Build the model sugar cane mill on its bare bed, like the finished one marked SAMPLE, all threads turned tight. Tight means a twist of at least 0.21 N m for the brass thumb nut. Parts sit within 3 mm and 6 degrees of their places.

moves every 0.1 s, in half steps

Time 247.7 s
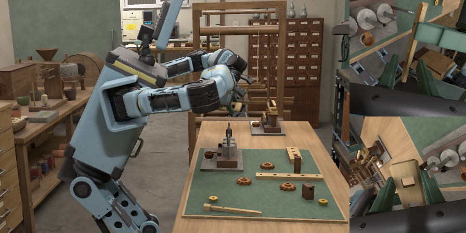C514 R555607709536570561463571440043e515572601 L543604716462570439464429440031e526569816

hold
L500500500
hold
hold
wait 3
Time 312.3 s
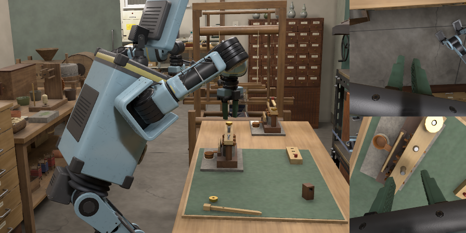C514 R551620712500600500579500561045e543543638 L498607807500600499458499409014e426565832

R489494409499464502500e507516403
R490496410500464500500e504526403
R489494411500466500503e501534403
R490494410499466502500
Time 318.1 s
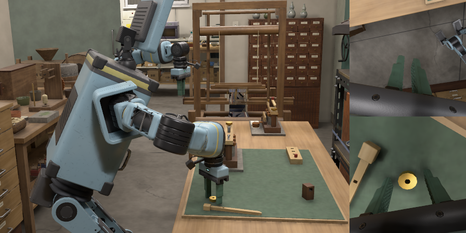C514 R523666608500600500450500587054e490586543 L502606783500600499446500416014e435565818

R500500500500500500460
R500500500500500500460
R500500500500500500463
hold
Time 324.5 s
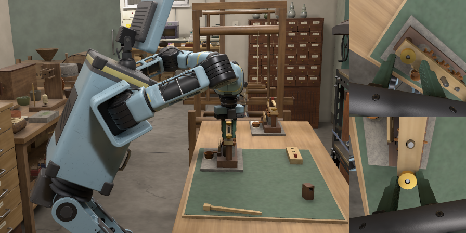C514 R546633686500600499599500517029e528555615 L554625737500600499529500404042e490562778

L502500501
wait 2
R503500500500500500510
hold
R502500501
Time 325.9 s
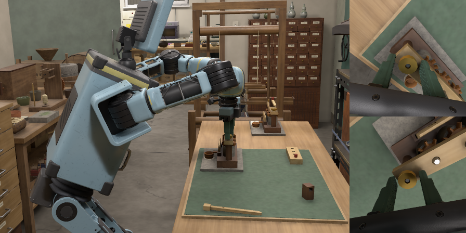C514 R547633686501600500534500594039e530560612 L554633737500600499550499413042e490564779

R500500500500392500500 L501498498500398500500
R500500500500392500500e504514495 L500500500498396499500
R500502500499392502500 L502500501498396499500e498482493
R499500502499392502500 L502498501500398500500
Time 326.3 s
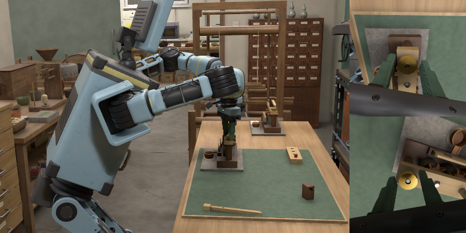C514 R546633686501600500454500589039e531563611 L554633737501600499597499474042e490561777

R500500500500392500500 L500498500500396500500
R500500500500392500500 L500502500500420500500e499488492
R500500500500392500500e503512497 L500500500500462500500
R500500500499392502500 L500500500
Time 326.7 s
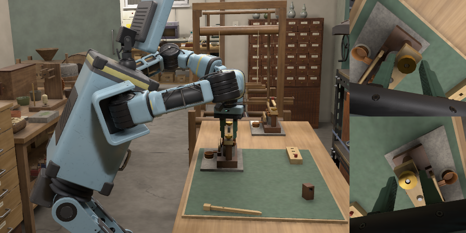C514 R546633686501600501404500527039e532567610 L554633737500600500596500530042e490559775

R500500500499390502500
R499500502502392501500e501506498
R500500500502392501500
R500498500500392500500
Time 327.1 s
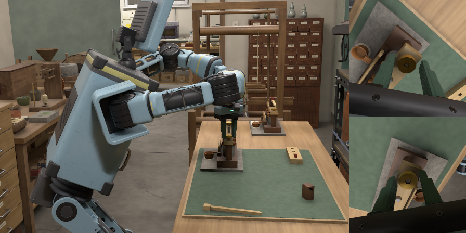C514 R546633686500600501415500447039e532569610 L554633737501600500596500530042e490558775

R500502500499392502500
R500502500499392502500
R500500500500392500500e502506504
R500500500500392500500
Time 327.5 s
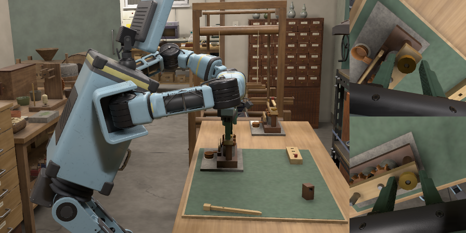C514 R547633686499600500481500402039e533572610 L554633737500600500596500529042e490558775

R500500500500392500500
R500500500499392502500
R500500500499392502500e500502503
R499500502500390500500
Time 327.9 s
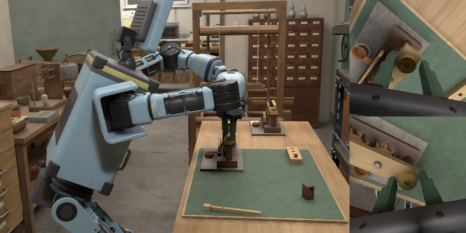C514 R547633686499600499559500419039e533574610 L554633737500600500596500529042e490558775

R500500500500392500500
R500502500499416502500
R500500500499460502500
R500500500500490500500
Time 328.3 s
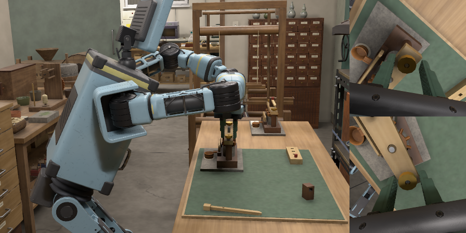C514 R546633686500600499594500465039e534575611 L554633737500600500596500529042e490558775

hold
R500500500500500500462 L500500500500500500460
hold
L500500500
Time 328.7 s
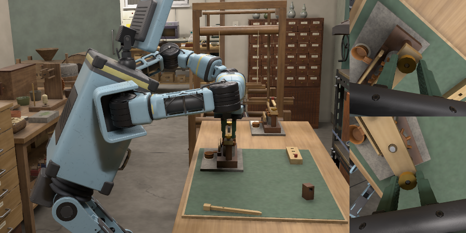C514 R546633686500600499594500466029e534575610 L554633737500600499596500529029e490558775

hold
hold
hold
R500500500500526500500 L502500501501522498500
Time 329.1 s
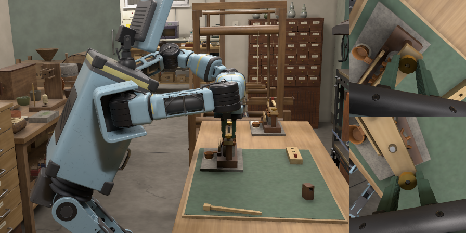C514 R546633686500600499593500463029e534575610 L554633737500600500596500527028e490558775

R500500500500570500500 L502500501501564498500
R500500500500598500500e498488499 L502500501500592500500
R500500500501608498500 L502500501500600500500e501516508
R500500500500610497500 L502500501500602500500
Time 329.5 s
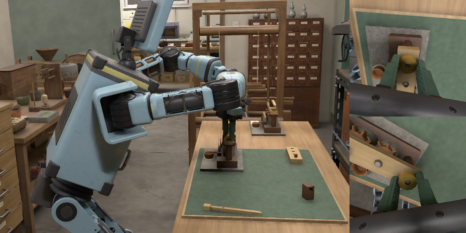C514 R546633686499600500545500411029e533573610 L554633737500600499592499461028e490561777

R500500500500610500500 L502500501500602500500e502510504
R500500500500608500500 L500500500500602500500
R500500500498608499500 L500500500500602500500
R500500500498610499500e497486497 L500500500502602501500
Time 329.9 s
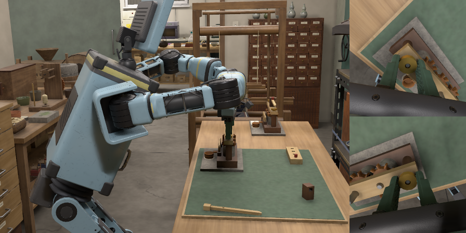C514 R546633686499600500464500407029e533572610 L554633737500600499538499408028e490565779

R500500500500610497500 L500500500502600501500
R500500500498610499500 L500500500502602501500e503510500
R502500501500608500500 L500500500502602501500
R502500501501608498500 L500500500502602501500
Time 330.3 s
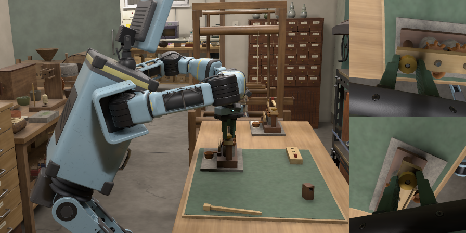C514 R546633686499600501407500463029e533569610 L554633737499600499463499407028e491568780

R502500501500610497500e496484502 L499500502502602501500e502508501
R502500501501610498500 L500500503502602501500
R502500501501608498500 L500500503502600501500
R502500501500610497500 L500500503502602501500e503508500
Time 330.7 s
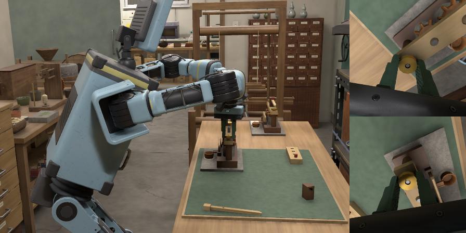C514 R546633686500600501410499544029e532567610 L554633737499600500409499459028e491570780

R502500501500610497500e495478506 L500500503502602501500
R502500501500610497500 L500502503502600501500
R503498500498610499500 L500502503502600501500e503508500
R503498500498608499500 L500502503502602501500
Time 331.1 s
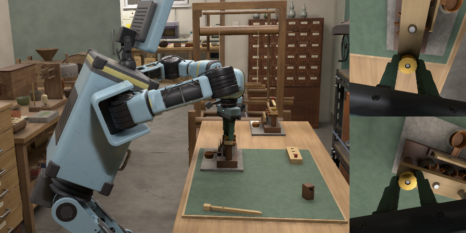C514 R546633686500600501471499596029e531563611 L554633737500600501406500534028e491572781

R503498500500610497500 L500502503502602501500e499502502
R503498500498610499500 L500502503502602501500
R503498500498610499500 L500502503502602501500
R503498500498608499500 L502502501502600501500
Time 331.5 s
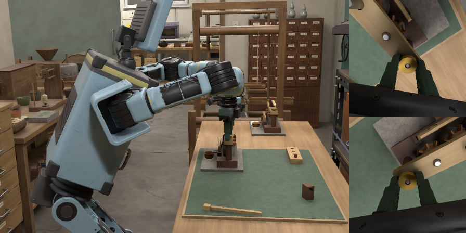C514 R546634686500600500551500586029e530560613 L554633737501600500456500590028e491574781

R503498500498610499500 L502502501502602501500e500500500
R503498500498610499500e491476511 L502502501502602501500
R503498500498610499500 L502502501503602500500
R503498500498584499500 L502502501503578500500
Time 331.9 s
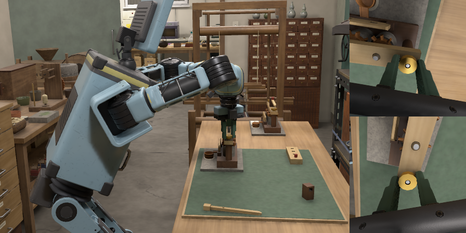C514 R546634686500600499597500523029e529556614 L554633737501600500529500596028e491575782

R503498500498540499500 L502502501502538501500
hold
hold
R503498500500500500510 L502502501501498498510
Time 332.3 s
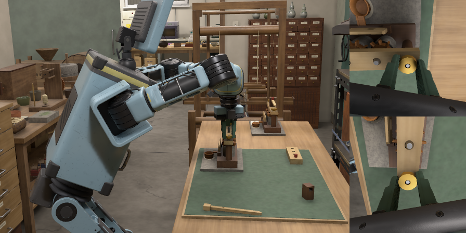C514 R546634686500600499599500513030e528555615 L554633737501600500538500592028e491575782

hold
hold
hold
R498500499500492500500 L500498500500492500500
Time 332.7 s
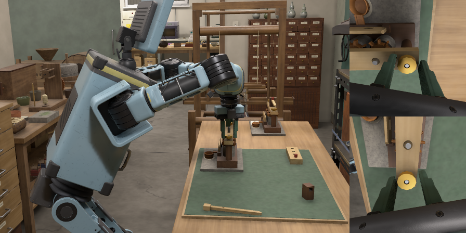C514 R547633686500600499599500513039e528555615 L554633737501600500537499593038e491575782

R498500499500454500500 L500498500500454500500
R500502500500412500500 L500500500500414500500e500492497
R500502500500394500500 L498500499500396500500
R500500500500392500500 L500500500500392500500e502490494
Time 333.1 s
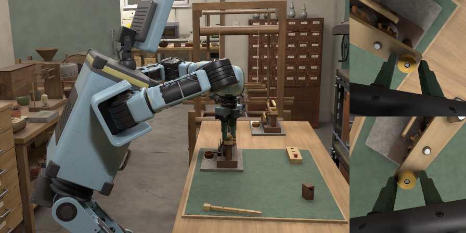C514 R546633686500600500571500570039e530558613 L554633737500600501474499597038e491574781

R500500500500392500500e504512495 L500502500500392500500
R500500500500392500500 L500500500500392500500
R500500500500392500500 L500498500500392500500e501492496
R500502500499392502500 L500500500501392498500
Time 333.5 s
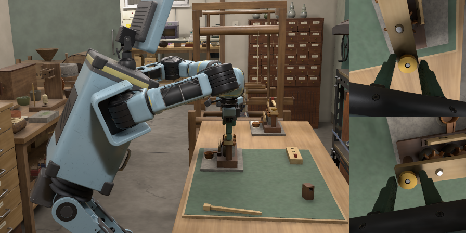C514 R547633686501600500497500600039e531561612 L554633737499600501412499547038e491573780

R500500500500392500500 L500500500500392497500e497488500
R500502500500392500500 L498502499498392499500
R499500502500392500500 L500498500500392500500
R499500502499392502500 L500500500500392500500e500490497
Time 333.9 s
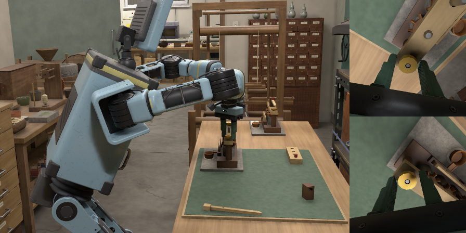C514 R546633686500600501425500566039e532565611 L554633737499600501405499468038e491571780

R500500500499392502500e501508496 L500500500500392500500
R500500500500392500500 L500500500500392500500
R500498500500392500500 L500498500498392499500e500490500
R500502500499390502500 L500500500498392499500
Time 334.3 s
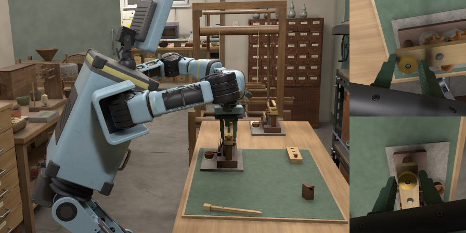C514 R546633686500600500401500490039e532568611 L554633737499600499460499409038e491569780

R500500500502390501500 L500498500501392498500e497486497
R500502500502392501500 L500502500500392500500
R500498500500392500500e502508501 L501500498498392499500e500484494
R500498500499392502500 L500498500498392499500
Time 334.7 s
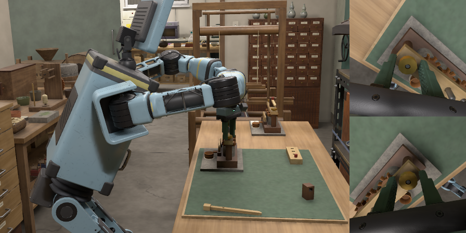C514 R547633686500600501440500420039e533571610 L554633737500600499539499408038e490566779

R499500502499392502500 L500500500500392500500
R500502500500392500500 L500502500500390500500e497484495
R500500500500392500500e500502500 L501498498500392500500
R498500499500392500500 L500498500500392500500
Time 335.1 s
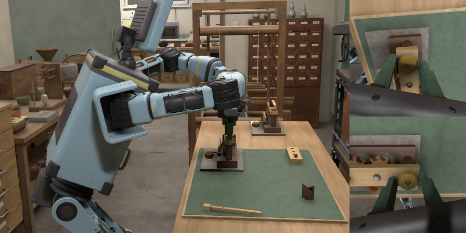C514 R546633686500600500518500402039e533573610 L554633737500600499594500467038e490562777

R500500500500392500500 L502498501500392497500
R500504500499392502500 L499504502498392499500e499484492
R502500501499392502500 L500500500498392499500
R500500500499398502500e500500500 L498500499500400500500
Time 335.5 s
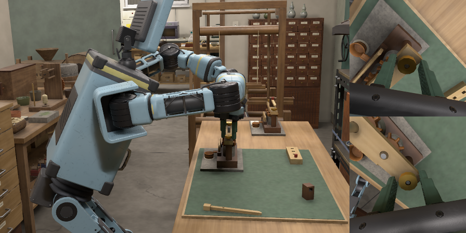C514 R546634686499600499584500445039e534575610 L554634737501600499589499546038e490558776

R500498500500438500500 L500498500500438500500
R500498500500478500500
R500500500 L500500500
R500502500500500500462 L500500500500500500462
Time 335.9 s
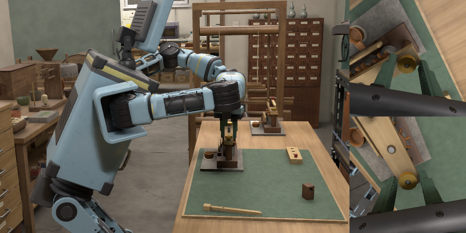C514 R546633686500600499592500462039e533575610 L554633737501600500579499561038e490557775

hold
L500500500
hold
R500500500500508500500 L502500501501508498500
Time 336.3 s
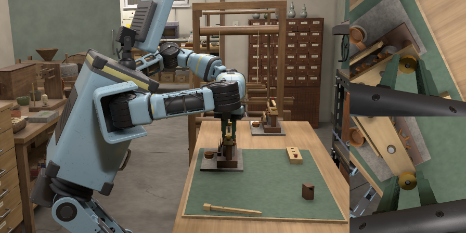C514 R546634686500600499592500461029e533575610 L554633737501600500579500561029e490557775

R500500500500546500500 L502500501501546498500
R500500500500588500500 L502500501500588500500e502512507
R500500500500606500500 L502500501500606500500
R500500500501608498500 L502500501500608500500
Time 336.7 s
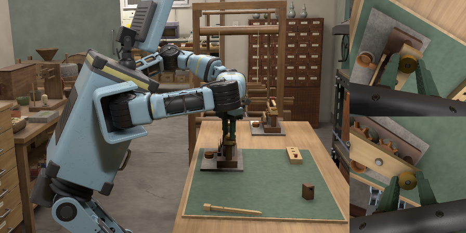C514 R546634686499600500550500414029e533574610 L554633737501600499600499501028e490560777

R500500500500608497500 L502500501502610501500e501518508
R500500500498608499500 L502500501502608501500
R500500500500610500500e499486502 L502500501502608501500e500514506
R499500502500608500500 L500500500500608500500
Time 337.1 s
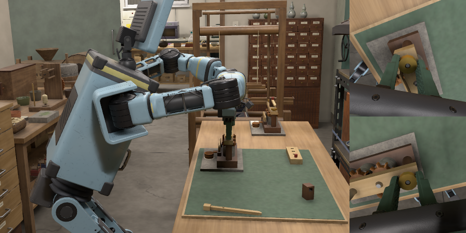C514 R546634686499600500471500404029e533572610 L554633737500600499569499427028e490564778

R499500502498608499500 L500500500502610501500e504514501
R499500502498608499500 L500500500502610501500
R499500502501608498500 L500500500502608501500e500512503
R500500503501608498500 L500502500502608501500
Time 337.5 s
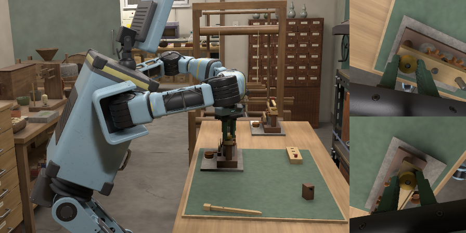C514 R546634686499600501410500457029e533570610 L554633737499600499492499400028e491567779

R500500503500608500500 L500502500502610501500e504512498
R500500503501608498500e497486503 L502502501502610501500
R502500501500610497500 L502502501502610501500
R502500501500610497500 L500502503500608500500e503512503
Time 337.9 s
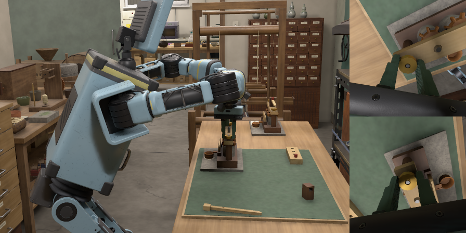C514 R546634686500600500407500537029e532568611 L554633737499600500421499439028e491570780

R502500501500608497500e496482505 L500502503500608500500
R502500501500608497500 L500502503502608501500
R502500501500610497500 L500502503502610501500
R503500500500608497500 L500502503502608501500e503508500
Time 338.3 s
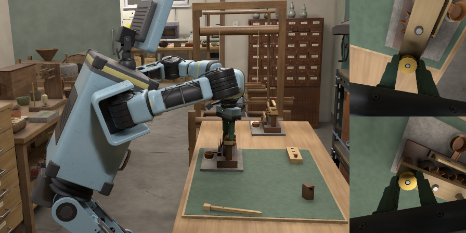C514 R546634686500600501464500593029e531565611 L554633737500600501401500516028e491572780

R503500500500608497500e495480506 L502502501502608501500
R503498500498610499500 L500502503502610501500
R503498500498608499500 L500502503502610501500
R503498500498608499500 L500502503502608501500e502506501
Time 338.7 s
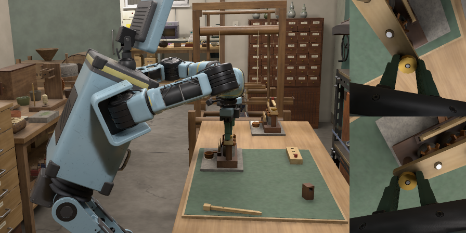C514 R546634686500600500543500590029e531561612 L554633737501600500445500584028e491574781

R503498500498610499500e492476509 L502502501502608501500
R503498500498610499500 L502502501502610501500
R503498500498608499500 L502502501502610501500
R503498500498602499500 L502502501502602501500e499504502
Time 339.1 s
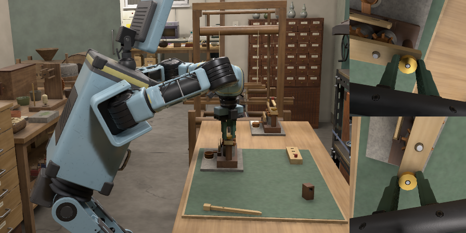C514 R546634686500600499595500530029e529557614 L554633737501600500524500597028e491576782

R503498500498564499500 L502502501503564500500
R501498498501522498500 L502502501503522500500
hold
hold
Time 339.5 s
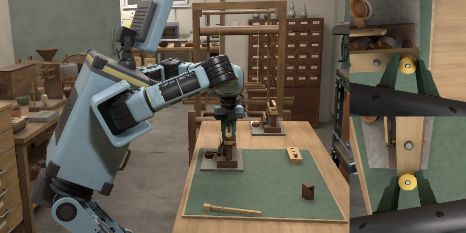C514 R546634686500600500599500511029e529555615 L554633737501600500542500591028e491575782

R501498498498500499510 L502502501503500500510
hold
hold
L500500500500500500500
